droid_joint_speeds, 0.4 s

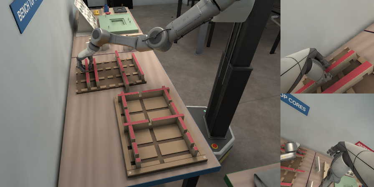R joints 91 56 -52 104 -107 96 -117, 597 -111 1356, 0 0 -100, 100 0 0, 104, tips 9 -10 133, 25 112 135, 7 113 135, -11 113 131. L joints 48 9 -36 48 5 -60 57, 817 142 892, 0 0 -100, -96 -28 0, 10, tips 16 -37 134, 24 -63 135, 6 -63 135, -11 -63 131. Torso joints 875. Base. Camera 428 1145 1526, 5 -78 -63, -100 -6 -1

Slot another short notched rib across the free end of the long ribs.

[0.00, 0.00, 0.00, 0.00, 0.00, 0.00, 0.00, 0.00, 0.000, 0.000, 0.000, 0.000, 0.000, 0.000, 0.000, 0.000, 0.000, 0.000, 0.000, 0.000, 0.00, 0.07, 0.09, 0.31, 0.02, -0.28, -0.08, 1.00, 0.001, -0.003, 0.002, 0.000, 0.003, 0.000, 0.000, 0.003, -0.001, 0.000, 0.000, 0.000, 0.000, 0.000, 0.000, 0.000]
